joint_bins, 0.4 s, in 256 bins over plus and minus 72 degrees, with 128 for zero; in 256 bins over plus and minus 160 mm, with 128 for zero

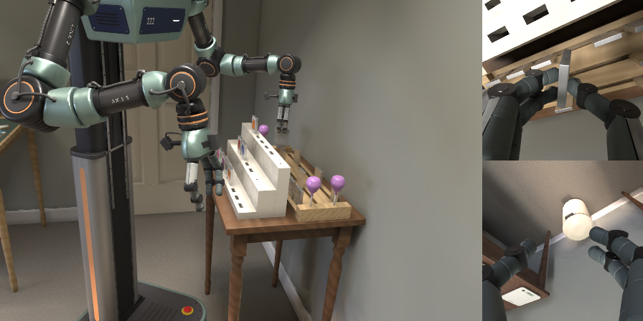R joints -8 32 120 30 -96 -75, 411 -338 265, 21 0 -98, 0 100 0, 56, tips 0 -37 145, 12 36 146, -12 36 146. L joints -3 35 103 43 -96 -75, 410 364 222, 2 -14 -99, -11 98 -14, 5, tips 0 12 145, 12 -10 146, -12 -10 147. Torso joints 928. Base. Camera 692 -994 630, -28 89 -37, 94 33 6

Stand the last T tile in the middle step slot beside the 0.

128 128 128 128 128 128 114 128 128 128 128 128 128 128 128 128 116 137 157 129 127 216 0 128 128 128 128 128 128 128 128 128 128 128 128 128
